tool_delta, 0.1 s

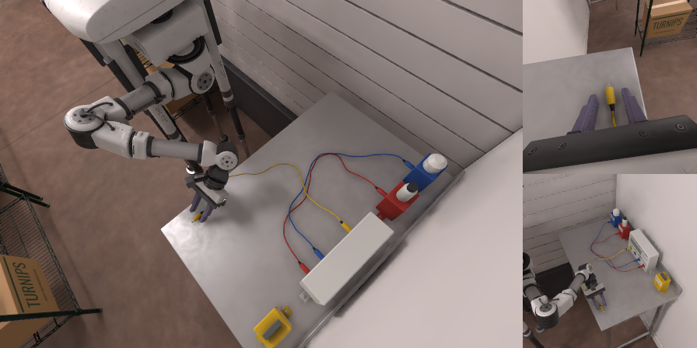R -277 782 235, -52 66 -54, -73 -2 68, 40. Base. Camera 803, -9 90 42, 100 10 0

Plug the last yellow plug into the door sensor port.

R497500506500500500500
